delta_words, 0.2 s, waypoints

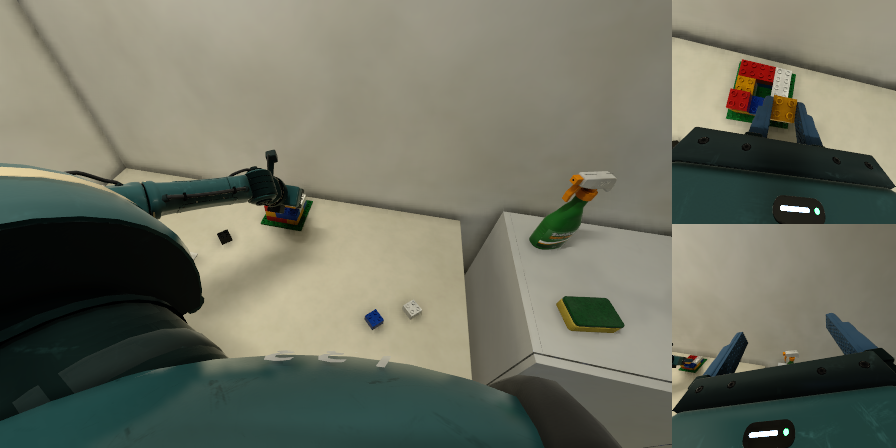R 431 20 150, 10 7 99, 95 -30 -8, 110. L -125 554 592, 16 76 64, 97 0 -23, 30. Base. Head 33 48. Camera 1400, 0 74 67, 100 0 0

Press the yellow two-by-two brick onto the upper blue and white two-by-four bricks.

R right 0 L left 1 down 11 away 8 tipaway 0 close 29 E500500
